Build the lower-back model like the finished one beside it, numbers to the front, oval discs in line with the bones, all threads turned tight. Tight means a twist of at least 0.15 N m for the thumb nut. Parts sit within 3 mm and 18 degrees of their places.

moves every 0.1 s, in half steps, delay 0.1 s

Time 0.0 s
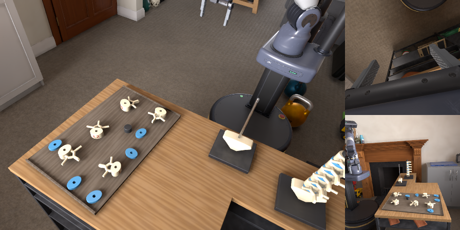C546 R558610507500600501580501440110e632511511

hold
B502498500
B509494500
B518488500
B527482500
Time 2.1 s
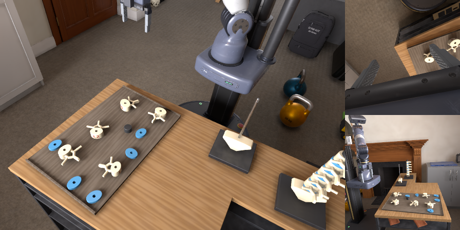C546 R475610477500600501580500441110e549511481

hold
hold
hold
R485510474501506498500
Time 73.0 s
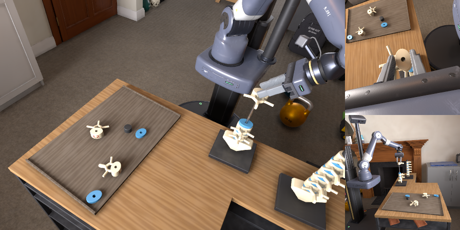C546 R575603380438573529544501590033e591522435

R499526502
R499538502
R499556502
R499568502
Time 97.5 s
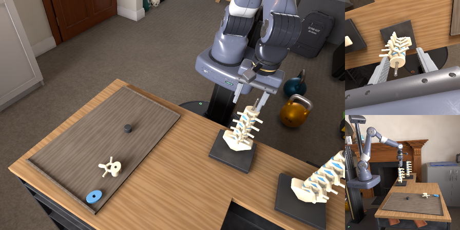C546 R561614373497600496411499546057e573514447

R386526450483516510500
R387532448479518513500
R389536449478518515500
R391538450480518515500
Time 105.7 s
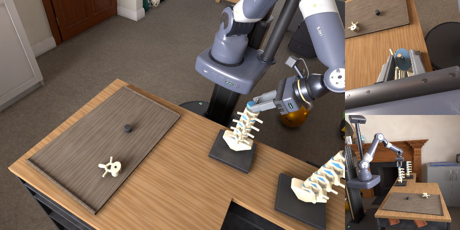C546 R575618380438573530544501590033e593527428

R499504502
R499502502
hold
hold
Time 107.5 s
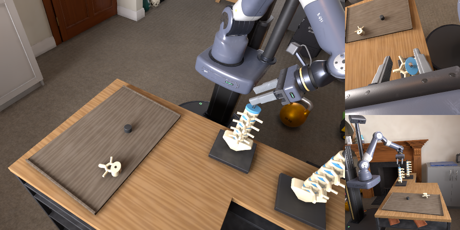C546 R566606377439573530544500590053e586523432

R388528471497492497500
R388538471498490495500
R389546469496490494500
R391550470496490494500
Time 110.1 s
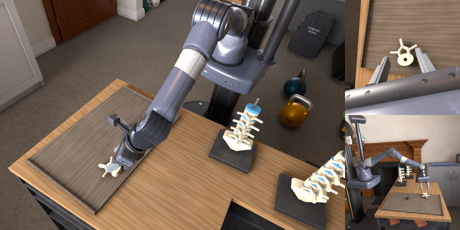C546 R469658350447584510519500598056e536567408

hold
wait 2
R501518503
R501540503
R501550503
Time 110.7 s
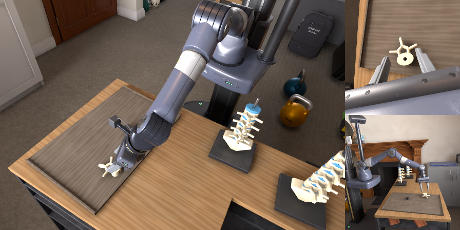C546 R469662350447584510519500598056e535570407

R499546502
R499532502
R501518503
R501508503
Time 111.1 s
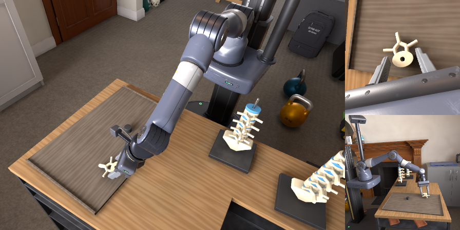C546 R469670350447584510519500598056e535575406

hold
hold
hold
R499498502500500500460
R499498502500500500460
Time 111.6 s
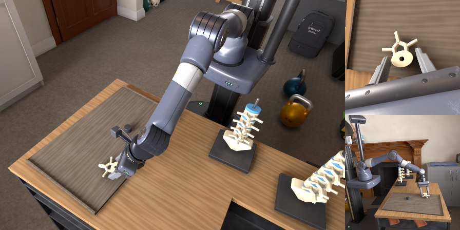C546 R469670350447584510519500598053e535575406

R499498502500500500460
R502498501500500500460
R502498501500500500490
R501498503500500500490
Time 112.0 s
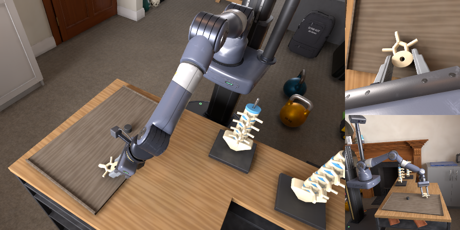C546 R469670350447584510519500598042e535575406

R501484503500500500490
R504458502
R521434503500496500500
R549418504500492500500
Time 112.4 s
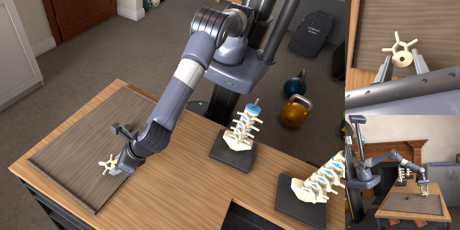C546 R471663350447584510517500598041e536568407

R575416504500482500500
R592422505500472500500
R601432505500464500500
R605438505500458500500
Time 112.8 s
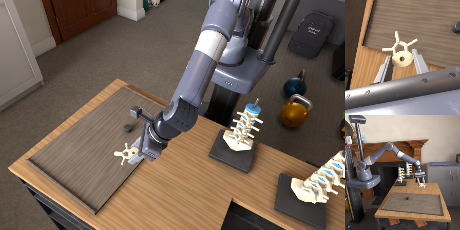C546 R489646351446584499498500600041e548547414

R606440507501458498500
R609440511501458498500
R607442514500456500500
R607442519500456500500
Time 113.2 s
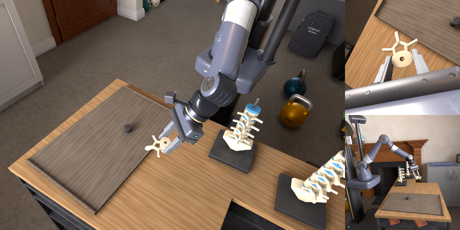C546 R513634352449584482465499594041e561530425

R605442524501458498500
R605440529501456498500
R601442534500458500500
R600444540500458500500
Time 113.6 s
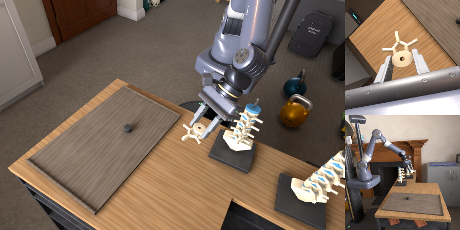C546 R536621358457584467437499578041e571517441

R601442544501456498500
R599442548501458498500
R597444552501462498500
R597448553500466500500
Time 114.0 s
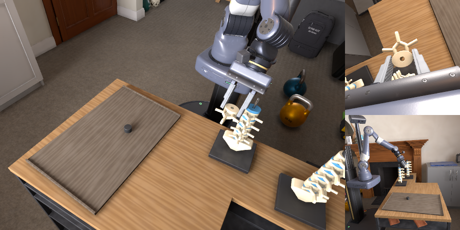C546 R558609368469584455416499555041e577509462

R591458551500474500500
R578472545501486498500
R554490530
R525504513
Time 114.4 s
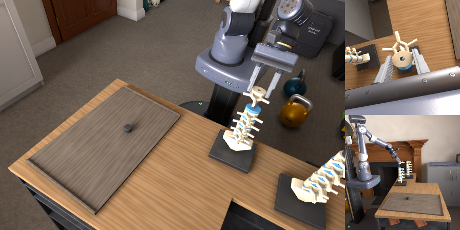C546 R575603378475584452410499544041e578507475

R507508503
R500504500
hold
hold
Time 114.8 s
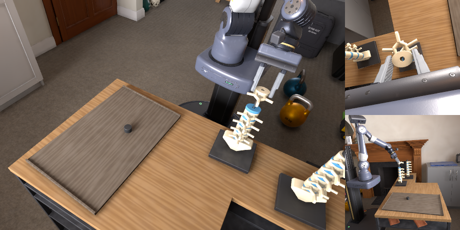C546 R576604378476584452410499544041e579507474

hold
hold
R497500501
hold
hold
R497498501
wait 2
R499506502
R499512502
R500514500
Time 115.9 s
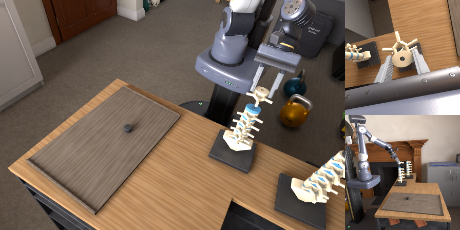C546 R575605378476584452410499544041e579507474

R500516500
R499526502
R499534502
R499530502
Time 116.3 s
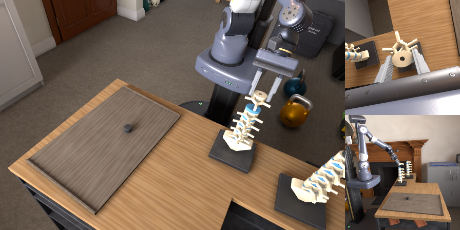C546 R575610378476584452410499544041e579508470

R499522502
R499514502
R497508501
R497506501
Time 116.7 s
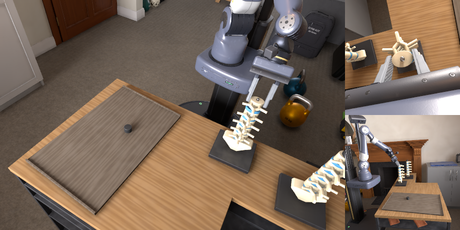C546 R576615378476584452410499544041e580508467

R499504502
hold
hold
hold
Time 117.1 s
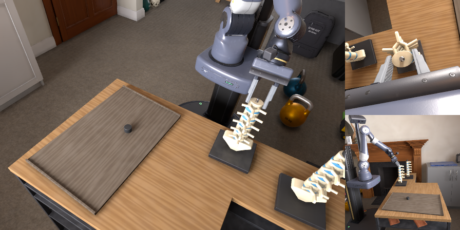C546 R576616378476584452410499544041e580508466

R497500501500500500515
hold
hold
hold
hold
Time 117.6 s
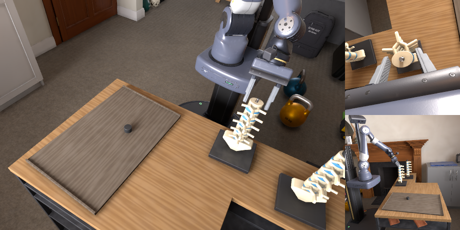C546 R575616378476584452410499544056e580508466

hold
R505484509
R511458525
R504446535
R488452536
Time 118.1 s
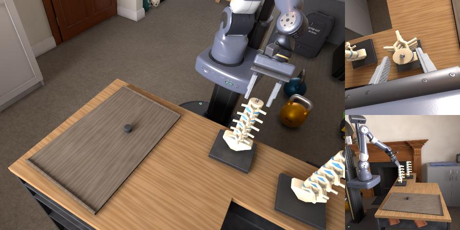C546 R577610381476584452410499544056e579507475

R459472534501502498500
R424498530503506499500
R400520524505514498487
R389536519511526494500
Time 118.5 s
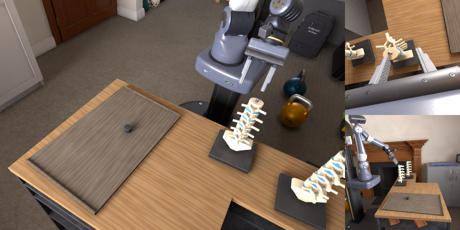C546 R565606388475585454412499547056e577507482

R386546515515538491500
R385552513516544488500
R388556512515546487500
R389558510515548485500
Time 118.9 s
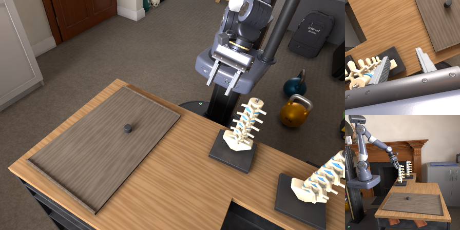C546 R541616391472591471428500569051e572508467

R394558508514548484500
R392558507512548483500
R395558506510548482500
R395560506508548482500
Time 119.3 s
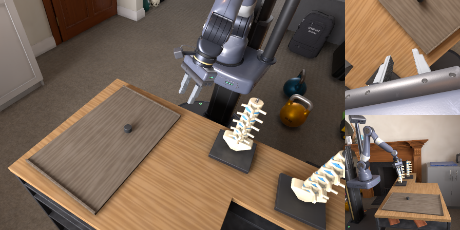C546 R518629393477597489457500590043e558515450

R399560506506546481500
R398560503504548480500
R401560502504544482500
R401562502501540483500
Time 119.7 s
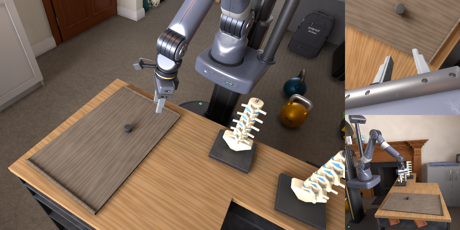C546 R496642394491600499491500600043e538528439

R407562503499532487500
R416562502499520493500
R440552502499508497500
R469536502
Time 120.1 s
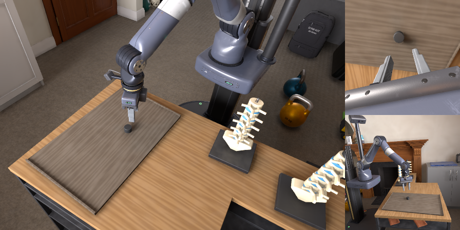C546 R476656394500600501511499599043e523543435

R493518501
hold
hold
R500498500
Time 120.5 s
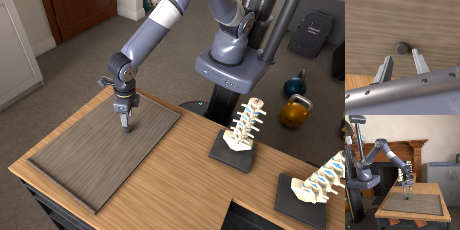C546 R474660394500600500511500599043e521544435

hold
R502508501500504500500
R502528501499508502500
R502544501499508502500
R502548501
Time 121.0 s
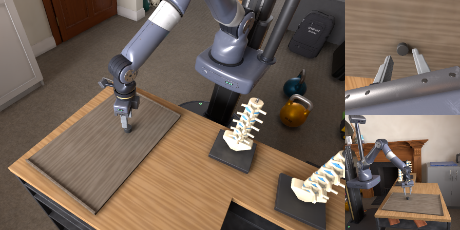C546 R474664394499600500515500599043e520548433

R501542503
R499528502
R499512502
hold
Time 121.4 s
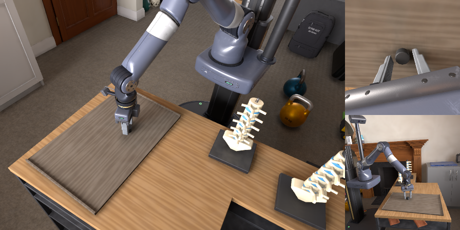C546 R474672394499600500516500599043e518552431

R502498501
hold
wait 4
R503498503
hold
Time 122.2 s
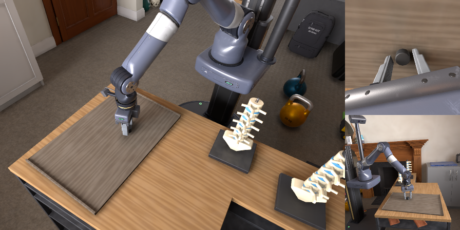C546 R474672394499600500516500599043e518552431

R502498501
hold
R502498501500500500460
R501498503500500500460
R499498502500500500460
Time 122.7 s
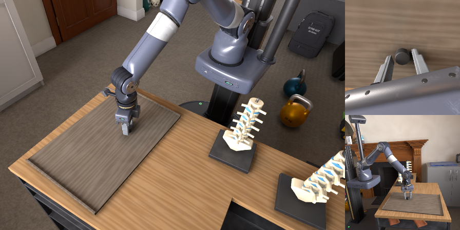C546 R474672394499600500516500599032e518551431

hold
hold
hold
R502494501
R502466501
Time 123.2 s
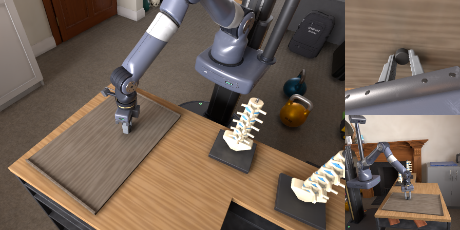C546 R474672394499600500516500599029e518551431

R506434501
R529412499500496500500
R553404495500488500500
R577406490500472500500
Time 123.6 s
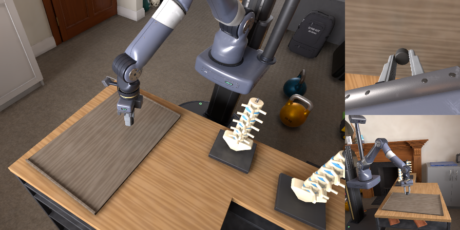C546 R480655393499600500512500599029e527539436

R593416488501460498500
R601424488501454498500
R604430487500452500500
R609434485500450500500
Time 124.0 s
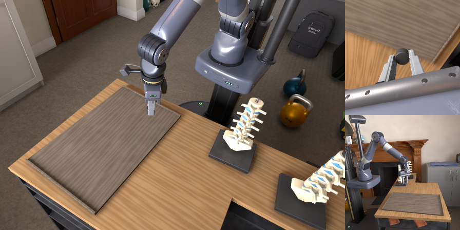C546 R501638390498600500479500598029e543525441

R611438486501450498500
R613440486501450498500
R613442486501450498500
R613444486501450498500
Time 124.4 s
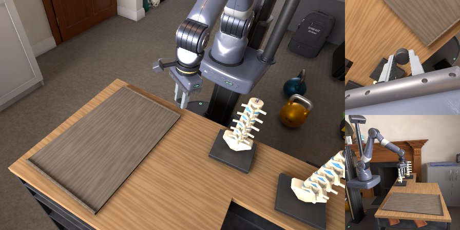C546 R526625387498600500444499583029e558516447

R614446485501450498500
R616446485501450498500
R616446483500450500500
R615448483498454499500
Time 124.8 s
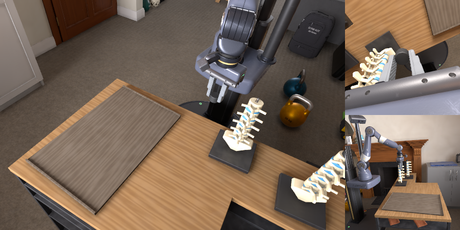C546 R551613383498600500418498557029e570512454

R614450485499460497500
R604462487501474498500
R589476487501488498500
R554492491
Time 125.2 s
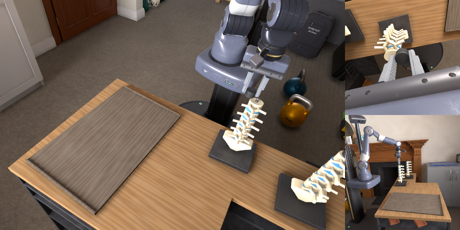C546 R574605380498600500408499538029e576511456

R519506497
hold
R499502502500500500500
R499500502
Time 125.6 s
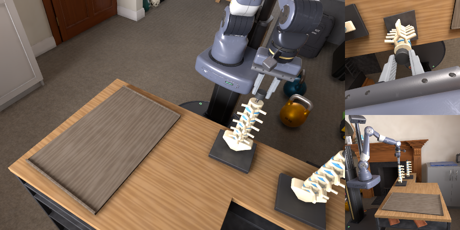C546 R576606379499600500407499538029e577511455

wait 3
R497500501
hold
hold
R497498501
hold
hold
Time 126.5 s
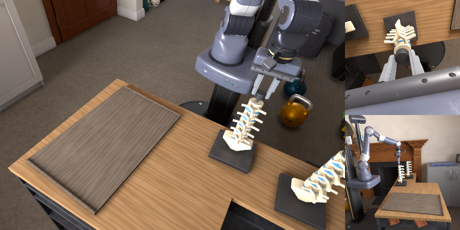C546 R576606379499600500407499538029e577511455

R498502504
R500506504
R500508504
R501510503
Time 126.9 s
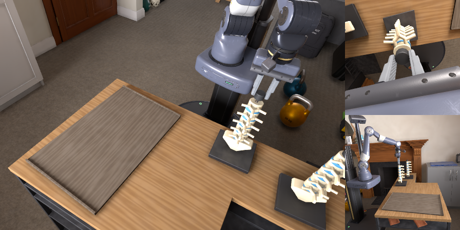C546 R576607380499600500407499538029e577511455

R499510502
R499510502
R499510502
R499508502498500499500
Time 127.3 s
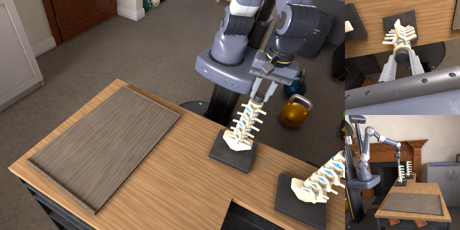C546 R576609379499600500407499538029e577512454

R499498502500500500500
hold
hold
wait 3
R499498502500544500500
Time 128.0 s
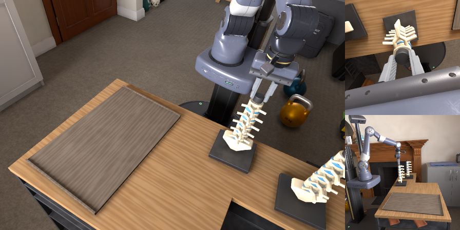C546 R576609379499600500407499538029e577512454

R499498502500588500500
R499498502500604500500
R499498502500606500500
R497498501498606499500
